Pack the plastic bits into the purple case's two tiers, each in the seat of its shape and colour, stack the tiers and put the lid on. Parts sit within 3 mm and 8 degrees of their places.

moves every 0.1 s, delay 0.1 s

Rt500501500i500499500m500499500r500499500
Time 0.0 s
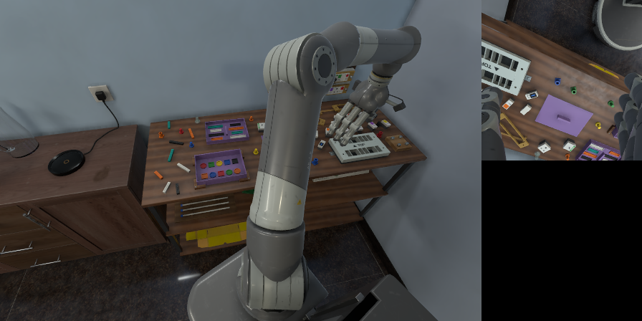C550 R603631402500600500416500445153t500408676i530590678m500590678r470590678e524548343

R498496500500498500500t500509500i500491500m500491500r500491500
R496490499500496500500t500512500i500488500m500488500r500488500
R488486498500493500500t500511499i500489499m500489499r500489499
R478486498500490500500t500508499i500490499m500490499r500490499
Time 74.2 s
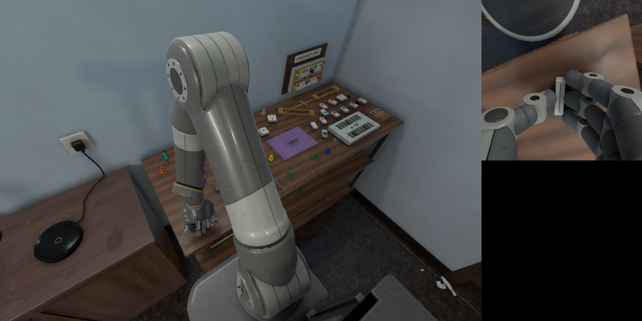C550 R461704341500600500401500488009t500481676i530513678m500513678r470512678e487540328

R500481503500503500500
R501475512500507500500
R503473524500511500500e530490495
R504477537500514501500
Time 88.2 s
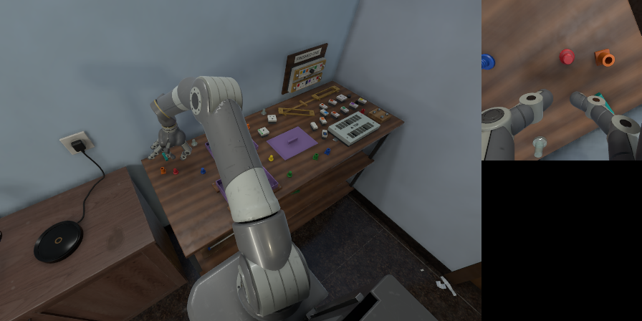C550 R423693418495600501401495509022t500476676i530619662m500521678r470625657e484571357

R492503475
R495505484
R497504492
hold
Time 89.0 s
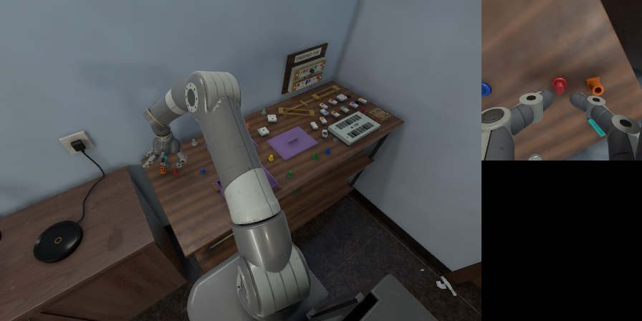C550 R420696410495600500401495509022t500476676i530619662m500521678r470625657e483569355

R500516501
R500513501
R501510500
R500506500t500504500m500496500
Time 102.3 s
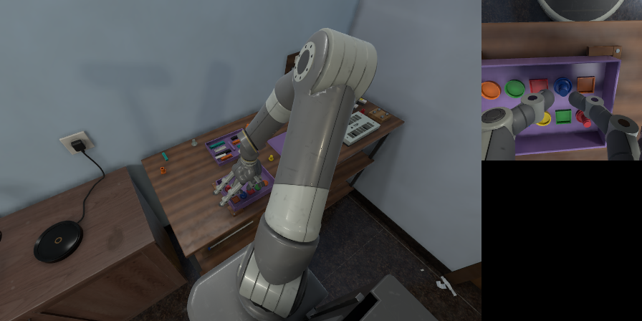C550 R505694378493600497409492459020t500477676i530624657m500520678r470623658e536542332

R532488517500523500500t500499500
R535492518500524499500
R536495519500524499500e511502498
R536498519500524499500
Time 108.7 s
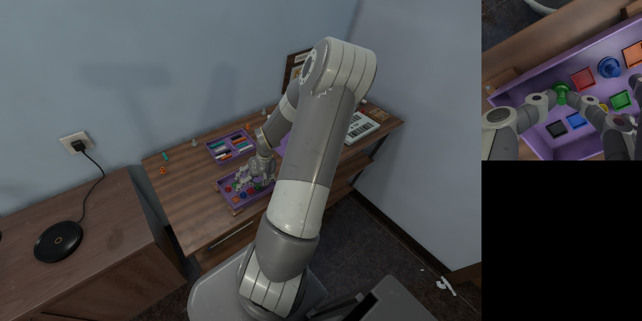C550 R518701388494600499400494496008t500483676i530595677m500514678r470596676e539548340

R500501500t500499500m500501500
Rt500498500m500502500
Rt500497500m500503500
Rt500496500m500504500
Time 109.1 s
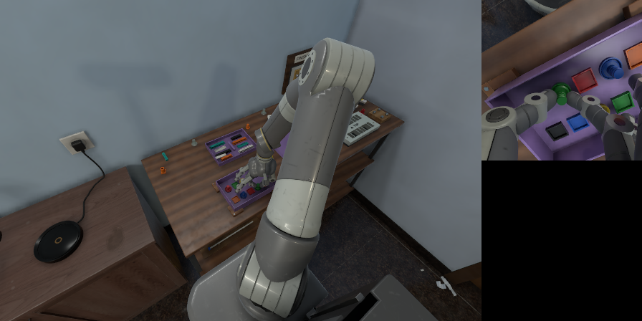C550 R518702388494600499400494496011t500481676i530595677m500516678r470596676e539549340

hold
R500499500t500498500i500512493m500503500r500512494
Ri500517491r500520489
Ri500520487r500520488
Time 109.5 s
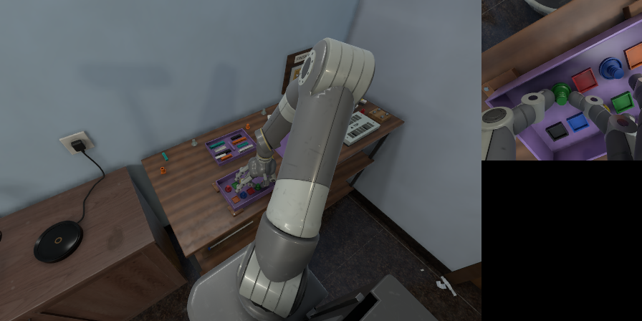C550 R518702388494600499400494496018t500478676i530599674m500519679r470601673e539548340

Ri500516489r500516489
R500497500i500514490r500511491
R500491500i500509493
R503483501i500506495r500504497
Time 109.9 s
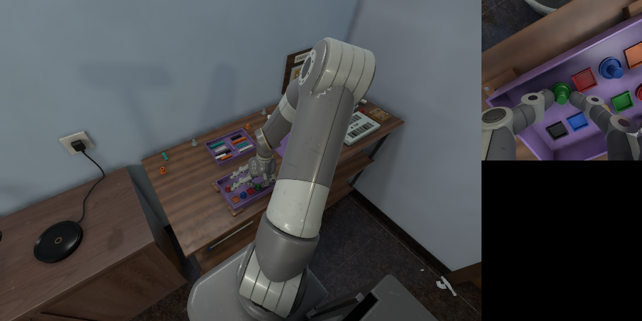C550 R518701388494600499400494496019t500478676i530620660m500520678r470621660e539547338

R508477504r500505496
R516476510499499500500t500495500m500505500r500504496
R526479516i500501499e517498489
R536484521500499500500r500501499
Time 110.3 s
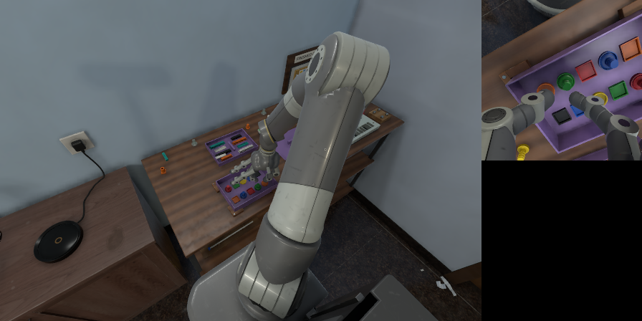C550 R524691391494600499400494495022t500476676i530624657m500522678r470624658e543544333

R541490524r500504497
R542494525500499500500
R542497525500498500500r500502498
R543499526
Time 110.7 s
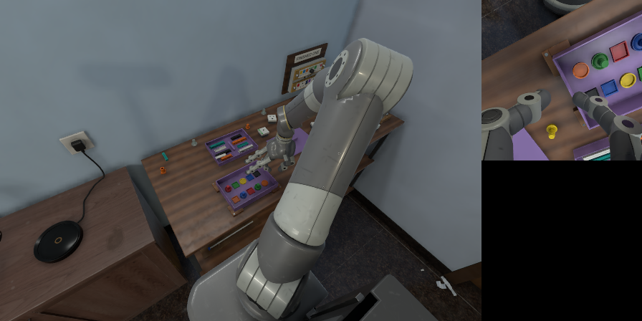C550 R542687401494600498400494493028t500473676i530624657m500525679r470625657e552549333

R543500525501499499500
R543500525501498499500
R543500525
R543500526
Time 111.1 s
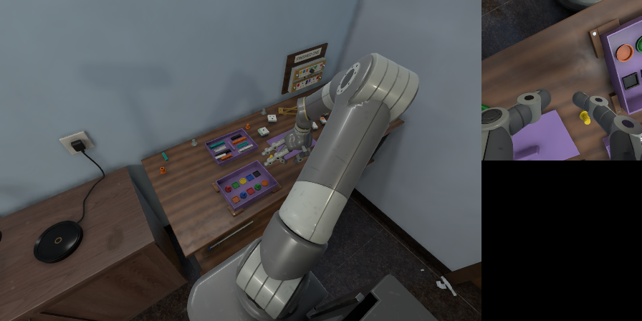C550 R563687414494600499401494490029t500473676i530624657m500525679r470625657e560557337

R542501526501499499500
R542502525501498499500
R543504525
R540507523501499499500
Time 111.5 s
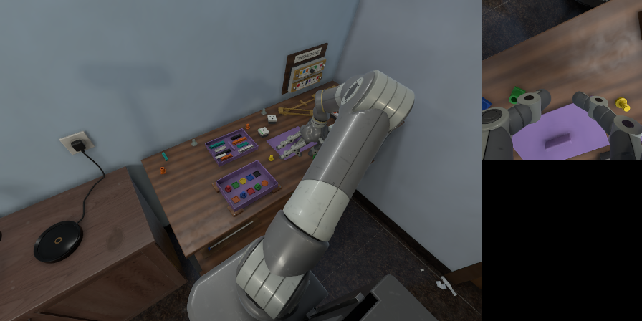C550 R580687423494600499401494488029t500473676i530624657m500525679r470625657e566569343

R534510520
R525512515501499499500
R515514510
R507512505
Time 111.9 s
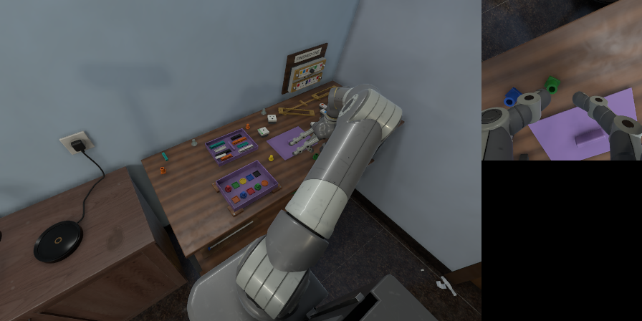C550 R593692431494600499401494487029t500473676i530624657m500525679r470625657e569580347

R502506502
hold
R500499500500499500500
hold
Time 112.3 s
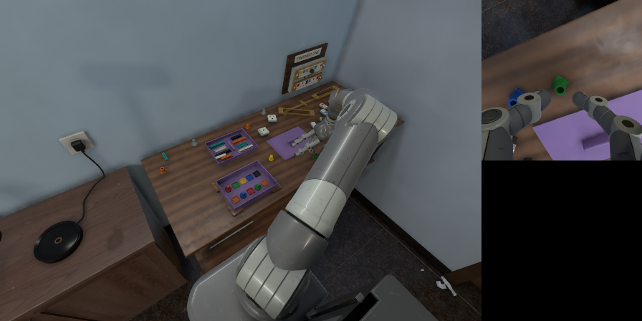C550 R594694432495600500401495487029t500473676i530624657m500525679r470625657e570582348

hold
hold
R499507500
R499514500
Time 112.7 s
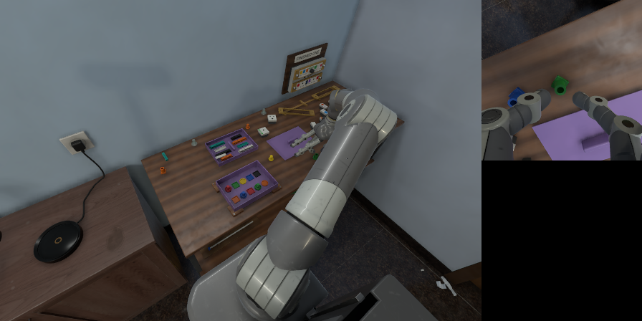C550 R595694432495600499401495486029t500473676i530624657m500525679r470625657e570582348

R500516500500499500500
R500513500
R500510499
R500507500t500504500m500495500
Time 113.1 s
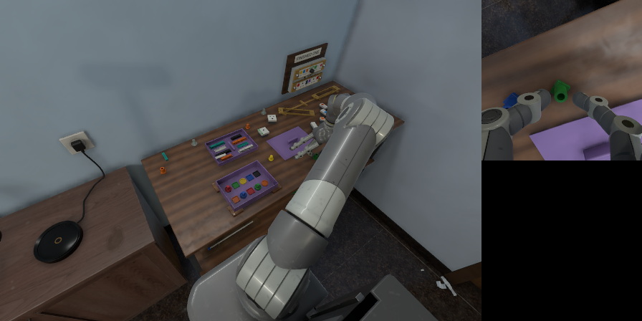C550 R594701432495600499401495485029t500473676i530624657m500525679r470625657e570586350

R500504500t500505500m500494500
Rt500505500m500494500
Rt500505500m500494499
Rt500505500m500494499
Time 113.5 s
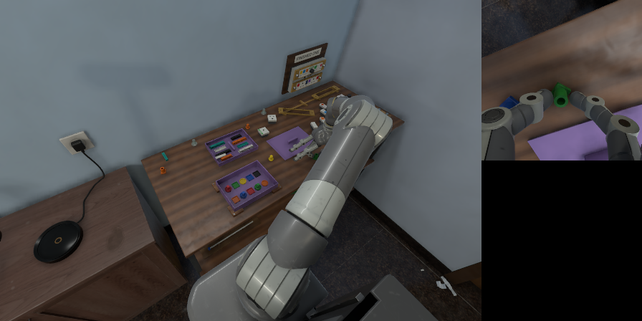C550 R594702432495600499401495485019t500478676i530624657m500519679r470625657e571586350

R500500500t500505500m500494500
Rt500502499i500499501m500497499r500499501
Rt500502499i500496504m500495498r500494505
Ri500494505r500493506
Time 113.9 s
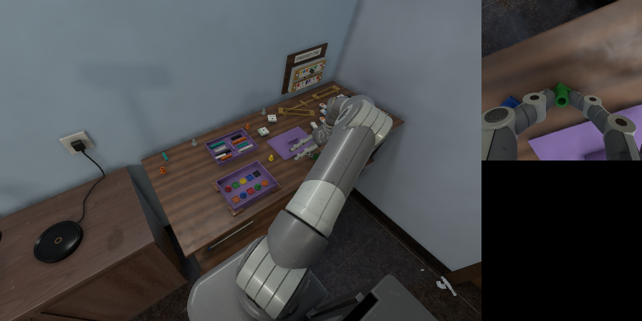C550 R594702432495600499401495485015t500480676i530624657m500517679r470625657e571586350

Rt500504499i500492506m500494498r500493506
Ri500492506r500493506
Ri500493505r500494504
R500496500r500497502
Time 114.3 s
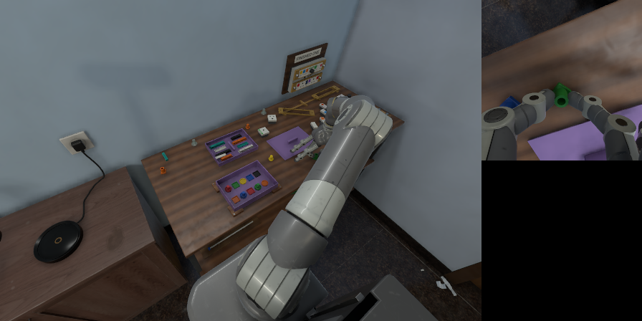C550 R594703432495600499401495485014t500480676i530615665m500517678r470615665e571586350

R500491500i500496503r500500499
R498484499500501500500r500497501
R494478497500503500500
R484474493500505500500e496475489
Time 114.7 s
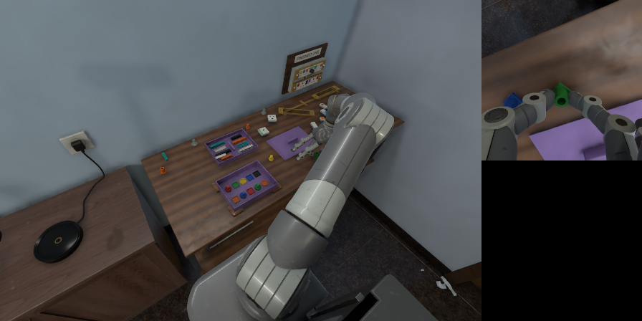C550 R594698432495600500401495486014t500480676i530611667m500517678r470612666e569582348

R472474488500506501500
R462479484500507501500
R457485482499508501500
R453491481499508501500
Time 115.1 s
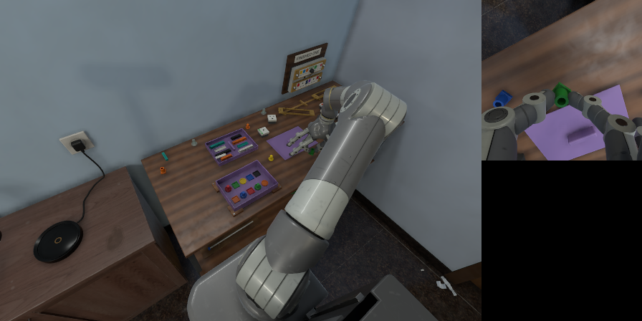C550 R580687426494600501400494496014t500480676i530611668m500517678r470610667e564567342

R452494480499508501500
R452497479500508501500
R453499480500508501500
R453500480499507501500
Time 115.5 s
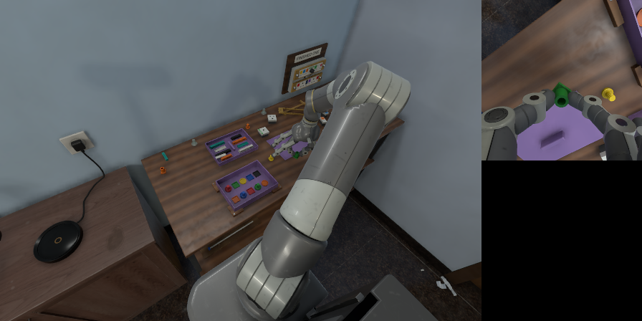C550 R560685418494600501401494509014t500480676i530611668m500517678r470610667e555555338

R453500480499507501500
R452499480500508501500
R453499480500508501500
R453500480500507501500
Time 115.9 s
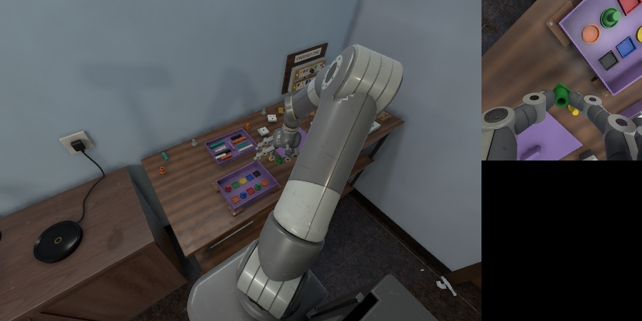C550 R538685409493600502402493521014t500480676i530611668m500517678r470610667e545547335

R453500480500507501500
R453500480500508501500
R453500480500508501500
R453502480500508501500
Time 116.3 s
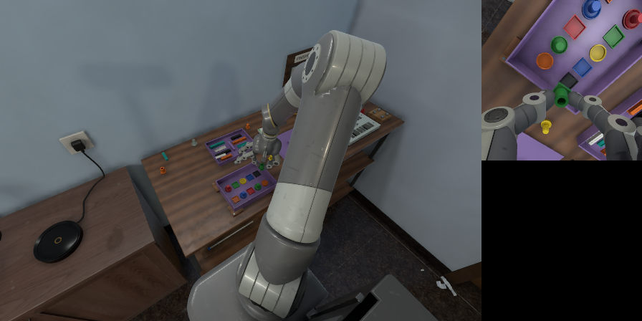C550 R517685400493600503406492532014t500480676i530611668m500517678r470610667e534542333

R454505481500507501500
R459508483500506501500
R466511486500506501500
R477514490500505501500
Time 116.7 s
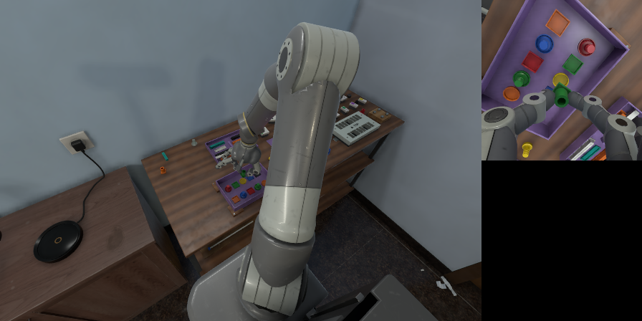C550 R498688393492600505410491542014t500480676i530611668m500517678r470610667e524540334

R487514494500503501500
R495509497
hold
R500500500500500500500
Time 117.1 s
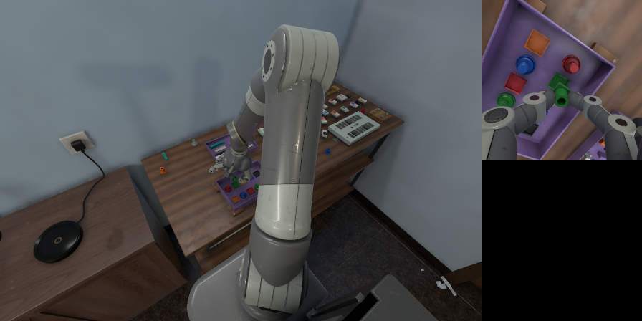C550 R493693390492600505412490546014t500480676i530611668m500517678r470610667e521542336

hold
hold
R499509501499495498500e500507510
R499517501498491496500
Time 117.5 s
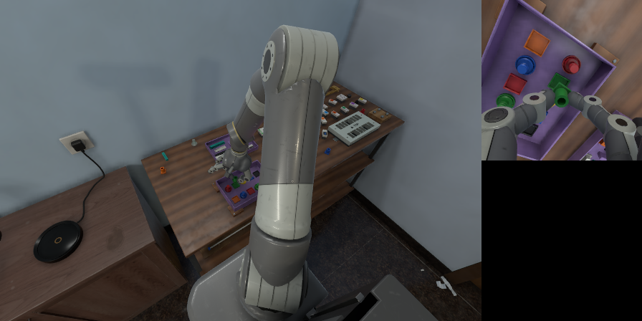C550 R493693390492600505411491546014t500480676i530611668m500517678r470610667e521543338

R499518501498494497500
R500513500499498499500
R500508499500499500500
R500506500t500503499m500496499
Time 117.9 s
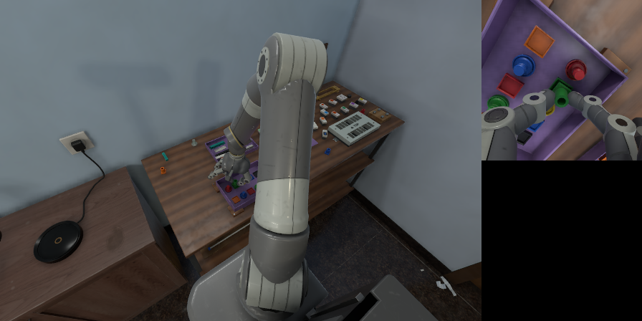C550 R493700390495600501408495538014t500480676i530611668m500517678r470610667e520547343

R500504500t500501500m500499500
Rt500499500m500501500
Rt500498500m500502500
Rt500496500m500503500
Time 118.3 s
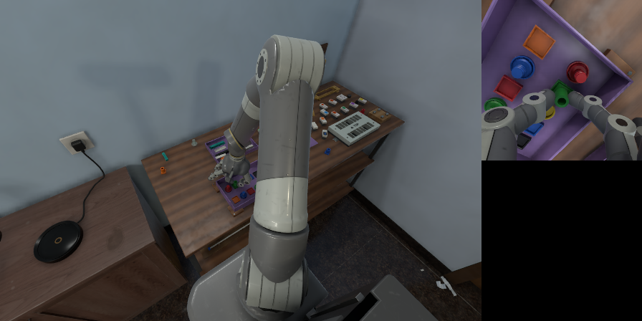C550 R493702391495600502408495538016t500479676i530611668m500518679r470610667e520548344

Rt500495500m500504500
Rt500497500i500502498m500504500r500503498
Ri500508494r500508495
Ri500511492m500501499r500509494
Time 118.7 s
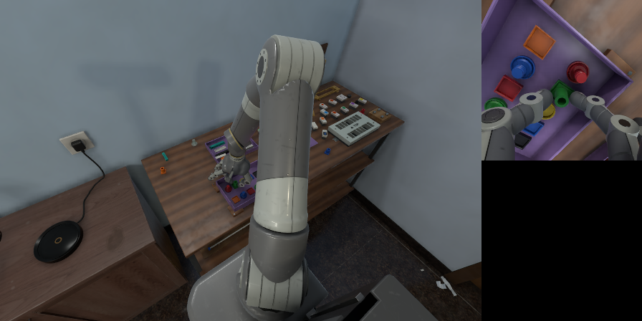C550 R493702390495600502408495538024t500475676i530611667m500522679r470611667e520548344

R500499500r500508494
R500493500i500507495r500507494
R500486500500499499500i500504497r500506495
R500478503500495497500
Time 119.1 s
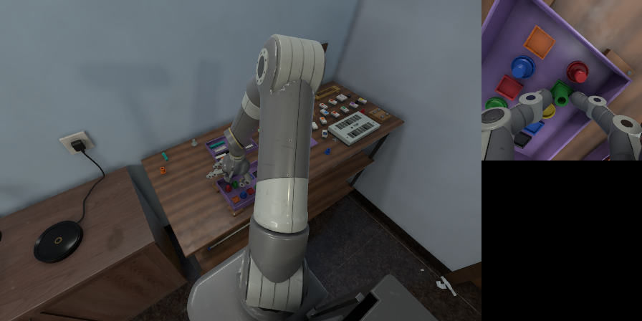C550 R493699390495600502407495538024t500475676i530624658m500523678r470622658e520546342

R499471508499490496500t500496499i500501499m500504500
R499469518499487494500t500488499m500512500
R499470529499485493500t500482499i500501499m500518500
R499476539499483492500t500485500i500502498
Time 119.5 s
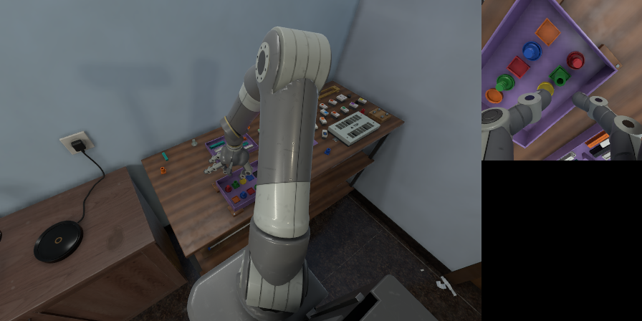C550 R493687396502600501403502523036t500470676i530623659m500529678r470624657e518543338

R499483546500482491500
R499490549501482491500
R499495550502482492500
R500499549503482492500i500503497
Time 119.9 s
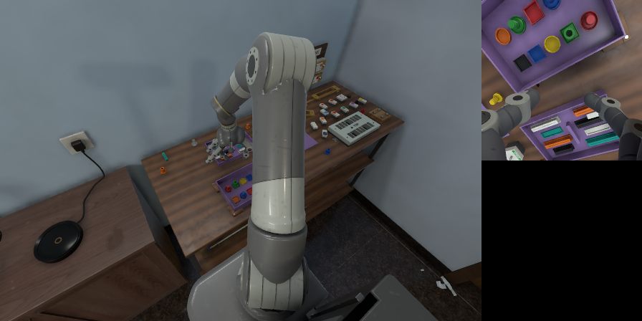C550 R493680416514599503401514496060t500458676i530623659m500541678r470624657e514550346

R500500550504482492500
R499502550504482492500
R500504548505482492500
R500508543505483494500
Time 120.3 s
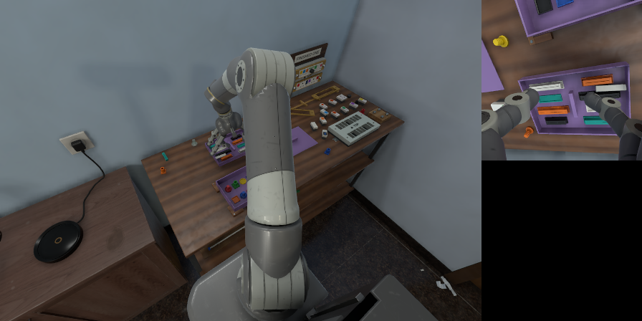C550 R493681438524596512408526470060t500458676i530622659m500541678r470624657e508560355

R500510536505486495500
R500513525504489496500
R499513514504492497500
R500509506503495499500
